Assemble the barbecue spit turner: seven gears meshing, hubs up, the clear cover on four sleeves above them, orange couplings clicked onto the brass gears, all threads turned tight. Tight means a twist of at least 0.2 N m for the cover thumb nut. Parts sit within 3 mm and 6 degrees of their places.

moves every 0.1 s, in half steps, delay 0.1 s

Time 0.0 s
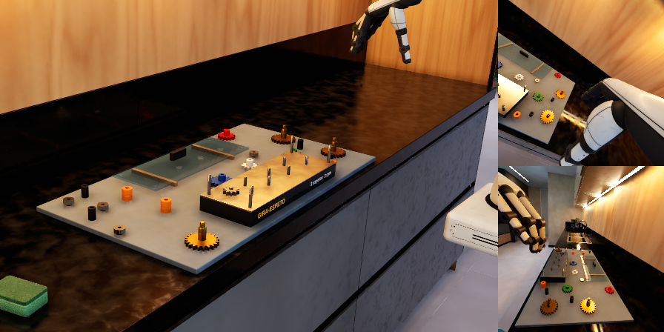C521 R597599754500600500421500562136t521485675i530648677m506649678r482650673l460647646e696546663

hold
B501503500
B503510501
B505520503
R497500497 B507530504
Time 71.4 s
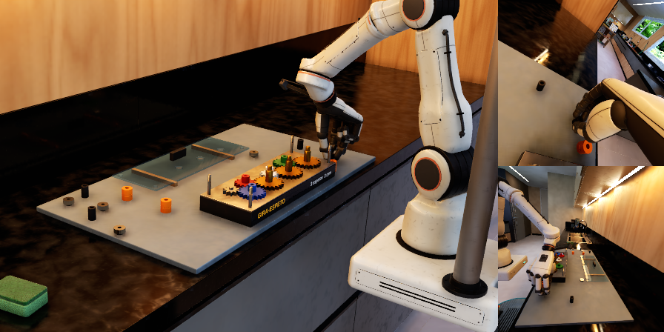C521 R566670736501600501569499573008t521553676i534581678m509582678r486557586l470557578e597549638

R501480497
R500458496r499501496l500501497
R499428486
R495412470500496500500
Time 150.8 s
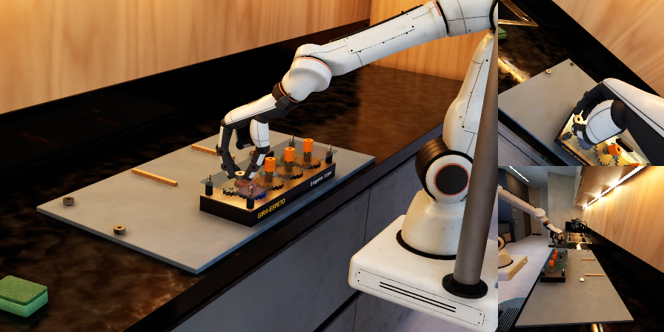C521 R505645629498600500411498546016t522549676i534587678m509586678r486560579l469560572e637548615

hold
Ri498492497r499501500
hold
hold
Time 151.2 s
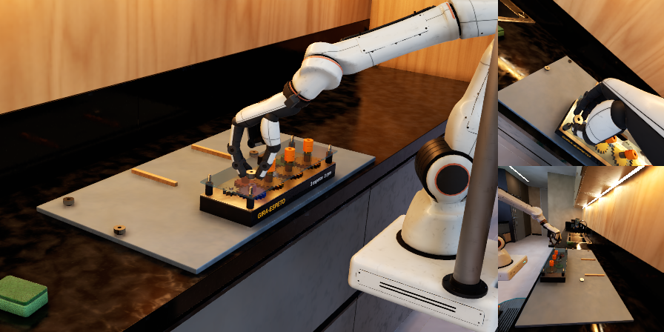C521 R508644629499600500412499548016t522549676i534587678m509586678r486560579l469560572e638548615

hold
R504510499499500498500
R504522499
R504524499
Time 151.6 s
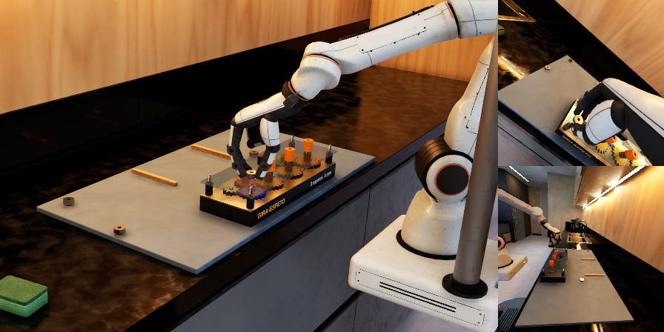C521 R508646629500600500412500547016t522549676i533587677m509586677r485561580l469560572e637548615

R503520501
R501516502
R500514504
R501516502
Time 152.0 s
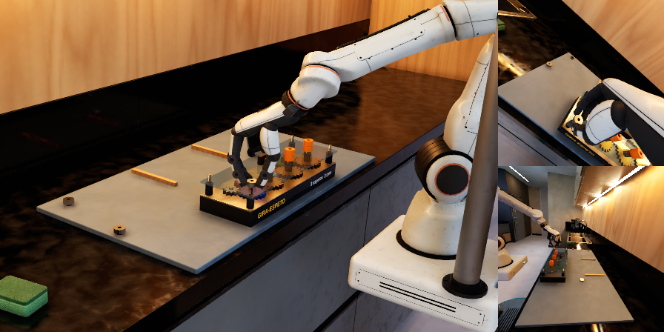C521 R508650629500600500412500547016t522549676i533587677m509586677r485561580l469560572e636547615

R503518501
R502512499
hold
hold
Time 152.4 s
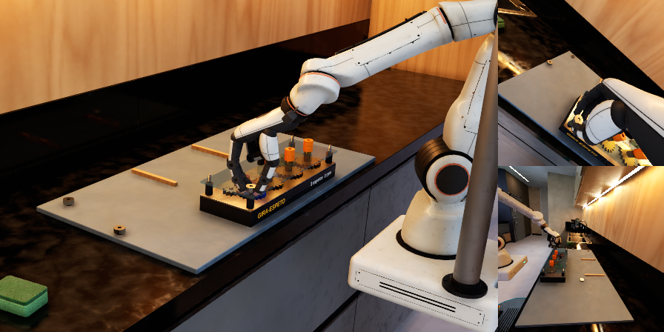C521 R508653629500600500412500547016t522549676i533587677m509586677r485561580l469560572e635547615

R500502500500522500500t501514496i499492498m499493498
R500502500500546500500t501515496i499491498
R500502500502566499500
R498502501502578499500m500493497
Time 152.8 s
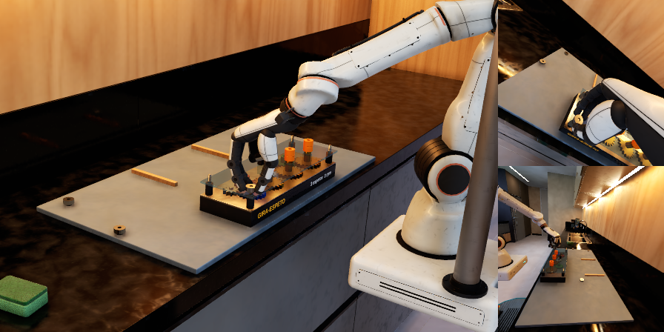C521 R508653629500600500424500565016t521549676i534587678m508585678r485561580l469560572e629546617

R498502501499592498500
R498502501499600498500
R496502501501606497500
R496502501500610496500
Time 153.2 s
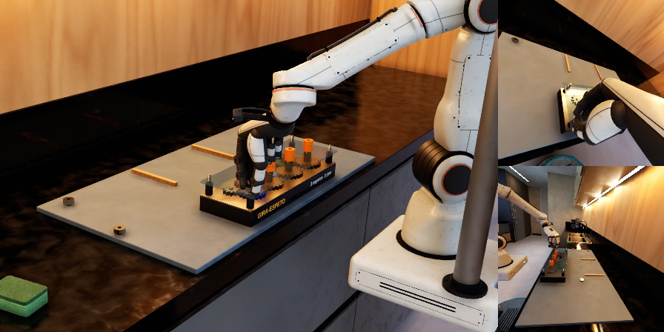C521 R508653629499600500485500599016t521548677i534586678m509584677r485561580l469560572e607545615

R497502503499610496500t503517495
R497502503499610496500
R500502504499612498500
R500502504499612498500
